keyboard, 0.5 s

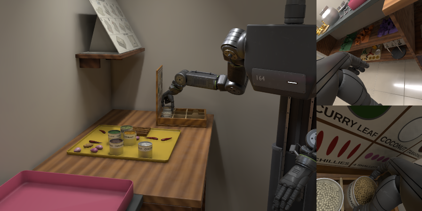R 53 450 1768, 0 100 0, -68 0 73, 35, tips 13 6 105, 13 69 105, 5 38 52, -8 35 47, -18 35 43. L 384 518 898, 0 100 -1, 86 0 51, 81, tips 13 10 103, 18 -89 104, 3 -90 105, -11 -90 102, -24 -88 86. Base. Camera 521, 0 24 97, 100 0 0

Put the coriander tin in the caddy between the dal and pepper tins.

R> f7 x16
